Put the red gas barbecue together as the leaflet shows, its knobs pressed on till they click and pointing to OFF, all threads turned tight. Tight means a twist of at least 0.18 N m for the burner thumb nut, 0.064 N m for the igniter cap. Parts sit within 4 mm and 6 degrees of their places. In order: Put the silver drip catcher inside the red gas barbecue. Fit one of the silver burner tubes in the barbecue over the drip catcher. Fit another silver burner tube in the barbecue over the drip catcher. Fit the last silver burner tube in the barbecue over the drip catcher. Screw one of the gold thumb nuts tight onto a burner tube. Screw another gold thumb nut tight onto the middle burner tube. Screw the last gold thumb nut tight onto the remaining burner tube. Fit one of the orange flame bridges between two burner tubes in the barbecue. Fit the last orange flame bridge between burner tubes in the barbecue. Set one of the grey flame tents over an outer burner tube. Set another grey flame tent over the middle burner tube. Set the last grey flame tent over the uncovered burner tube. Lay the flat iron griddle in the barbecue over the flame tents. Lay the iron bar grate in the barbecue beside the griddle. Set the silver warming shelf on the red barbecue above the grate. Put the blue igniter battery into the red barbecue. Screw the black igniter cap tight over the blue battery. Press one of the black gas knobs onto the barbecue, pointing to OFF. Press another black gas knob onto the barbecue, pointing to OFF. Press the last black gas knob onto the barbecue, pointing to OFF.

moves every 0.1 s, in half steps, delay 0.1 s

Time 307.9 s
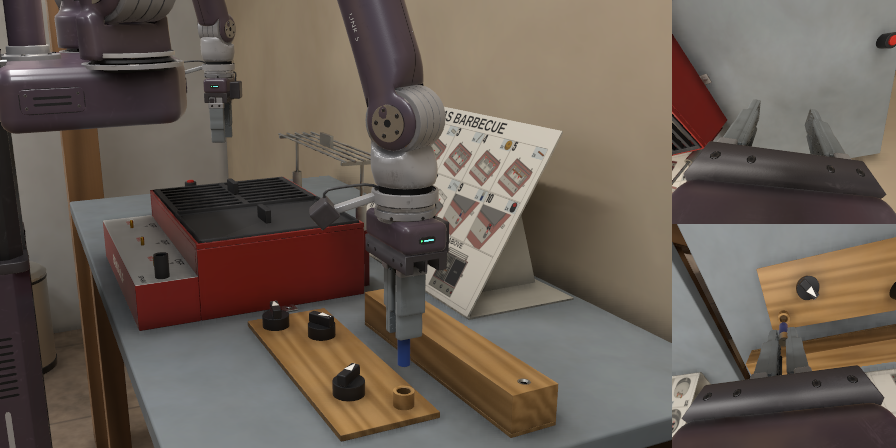C516 R520591446500600500460500592013e494472463 L436573668500600500505500600064e421455638

hold
hold
B497504500
B490512500
B483520500
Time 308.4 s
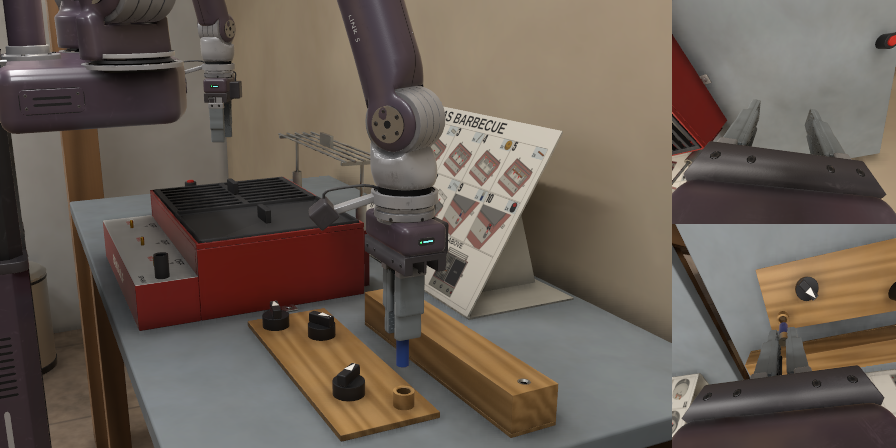C516 R519592446500600500460500592013e493471464 L435573668499600500505500600064e420455639

B477527500
B472534499
B467540499
B463545499
B460548500
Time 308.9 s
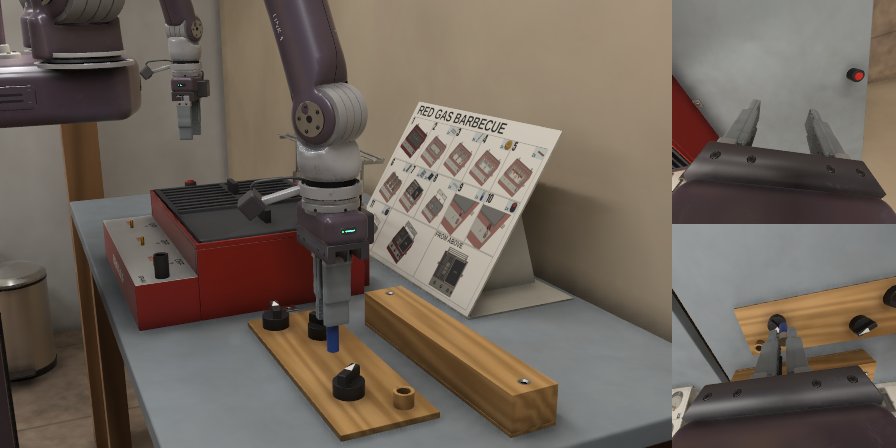C516 R497591457500600500460500592013e474471473 L414573679500600500505500600064e401455648

B458550500
B458551499
B459551499
B460549499
B462545500
